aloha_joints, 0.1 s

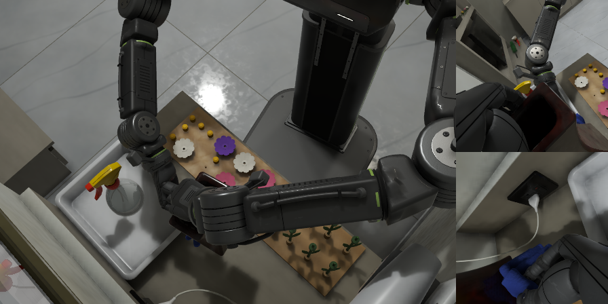R joints 25 35 -45 89 89 -36 78, 524 -50 947, 0 100 -2, 64 -1 -77, 8, tips 10 25 106, 16 45 106, 3 46 106, -11 39 102, -24 40 92. L joints 96 21 -101 76 122 -61 -49, 537 -1 1102, -3 9 -100, 10 99 8, 55, tips 14 -6 104, 17 -74 105, 3 -73 106, -10 -73 103, -23 -76 91. Torso joints 836. Base. Camera 687 201 1912, -29 -25 -92, -52 85 -6
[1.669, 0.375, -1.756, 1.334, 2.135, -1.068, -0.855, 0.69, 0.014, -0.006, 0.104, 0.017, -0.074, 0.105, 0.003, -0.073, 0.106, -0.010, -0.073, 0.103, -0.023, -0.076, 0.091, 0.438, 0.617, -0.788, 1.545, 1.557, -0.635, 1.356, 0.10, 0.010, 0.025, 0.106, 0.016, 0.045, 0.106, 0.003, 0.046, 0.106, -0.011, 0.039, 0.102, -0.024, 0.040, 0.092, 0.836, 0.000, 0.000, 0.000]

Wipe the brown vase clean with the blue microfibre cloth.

[1.669, 0.379, -1.752, 1.338, 2.137, -1.065, -0.857, 0.51, 0.015, -0.047, 0.093, 0.017, -0.050, 0.102, 0.003, -0.061, 0.103, -0.010, -0.069, 0.102, -0.024, -0.076, 0.092, 0.426, 0.614, -0.782, 1.528, 1.573, -0.632, 1.322, 0.00, 0.014, 0.048, 0.098, 0.017, 0.033, 0.102, 0.004, 0.038, 0.103, -0.011, 0.038, 0.102, -0.023, 0.040, 0.092, 0.836, 0.000, 0.000, 0.000]
